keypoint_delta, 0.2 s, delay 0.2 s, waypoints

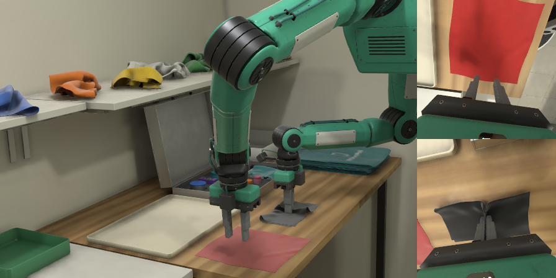R 210 571 1621, 0 100 -1, 49 1 87, 2. L 46 516 1303, 3 100 6, 85 0 -52, 34. Base. Camera 585, -1 21 98, 100 4 0

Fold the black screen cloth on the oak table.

R500491500504500505499499497 L500500500 B500500500
